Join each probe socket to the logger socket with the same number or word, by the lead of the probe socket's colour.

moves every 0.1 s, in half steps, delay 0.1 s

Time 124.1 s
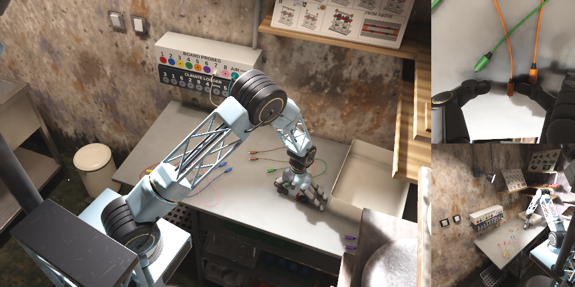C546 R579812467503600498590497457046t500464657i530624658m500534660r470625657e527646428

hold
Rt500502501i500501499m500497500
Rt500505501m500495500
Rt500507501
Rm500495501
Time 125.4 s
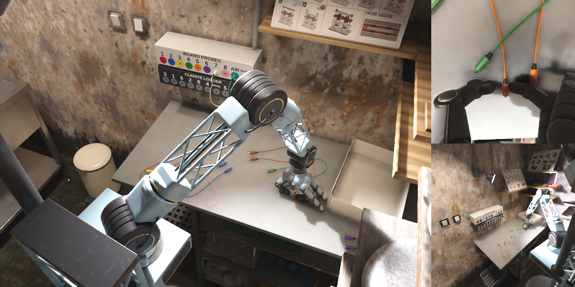C546 R579812467503600498590497457024t500473658i530623659m500520660r470625657e527646428

Rt500504501m500495500
Rt500504501m500495500
Rm500495500
Rt500504500m500495500
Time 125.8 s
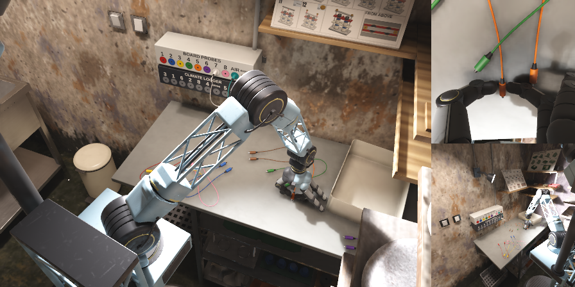C546 R579812467503600498590497457014t500477658i530623659m500515660r470625657e527646428

Rt500504500m500495500
Rt500499500m500499499
Rt500506497i500499500m500489493r500498502
Rt500512493i500496503m500479485r500494505
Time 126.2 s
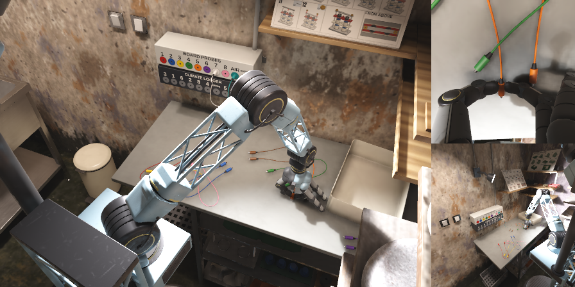C546 R579812467503600498590497457009t500480658i530623659m500512661r470625657e527646428

Rt500517490i500493506m500472480r500491507
Ri500493505m500474481r500492507
Rt500518490i500494504m500473481r500492506
Rt500518491i500493505r500492506
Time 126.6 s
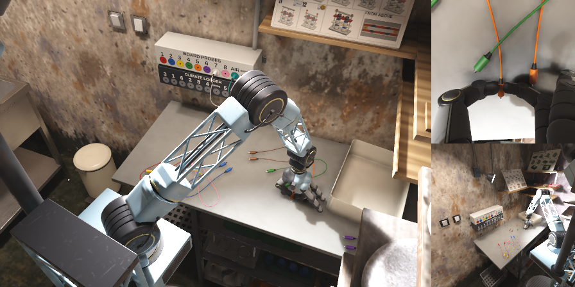C546 R579813467503600498590497457005t500481656i530616664m500509659r470617663e527647429

Ri500492505r500492506
Ri500492505r500492505
Ri500492505r500492505
R498498501i500492505r500495503
